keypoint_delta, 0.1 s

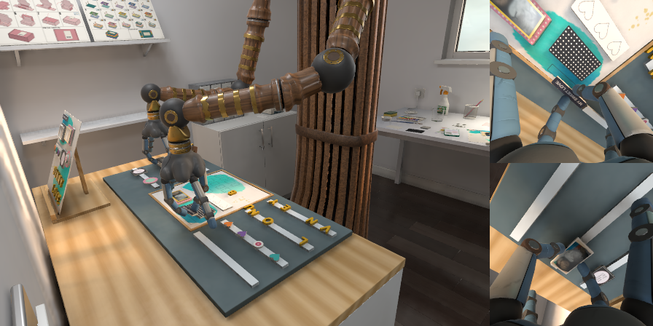R -391 450 1268, 0 100 0, -79 0 -61, 42, tips 0 -31 179, 135 0 167, 0 31 180, -135 0 166. L -191 444 798, 0 100 0, 80 0 60, 14, tips 0 17 179, 139 0 164, 0 -17 179, -135 0 167. Base. Camera 505, -2 36 93, 100 6 0

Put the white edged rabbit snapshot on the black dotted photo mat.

R500500500488500491511500509t500504499i500500500m500494498r500500500 L490505516489500491511500508t500497498i501500499m500505498r500500499 B500500500
